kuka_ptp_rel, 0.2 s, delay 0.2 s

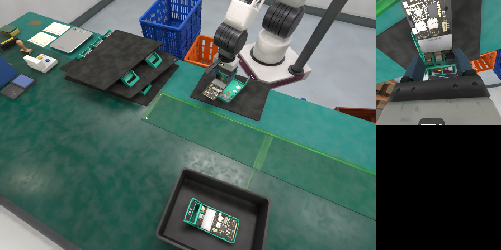R joints -28 -6 26 128 0 32 -5, 461 230 118, 0 0 -100, 54 -84 0, 67. Camera 810 777 740, -16 -49 -86, -94 33 -1

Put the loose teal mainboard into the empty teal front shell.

PTP_REL {A1 -1.60, A2 -1.81, A3 0.53, A4 2.50, A5 0.44, A6 -1.13, A7 2.38}
GRIP(56.8)
